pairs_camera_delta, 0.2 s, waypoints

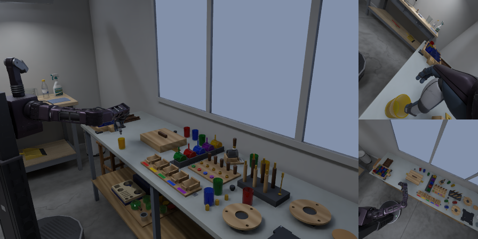R -412 80 1759, 2 95 31, -56 -25 79, 59, tips 12 4 105, 20 75 106, 5 75 105, -9 34 55, -19 33 49. Base. Camera 732, -2 -95 -31

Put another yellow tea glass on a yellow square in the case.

position x=+13 y=+30 z=-10 rotation rx=-0.6 ry=-2.0 rz=-0.6 grip=+1 thumb thumb_x=+0 thumb_y=+0 thumb_z=+0 index index_x=+0 index_y=+0 index_z=+0 middle middle_x=+0 middle_y=+0 middle_z=+0 ring ring_x=+0 ring_y=+0 ring_z=+0 little little_x=+0 little_y=+0 little_z=+0 | base forward=+0 left=+0 turn_left=+0.0
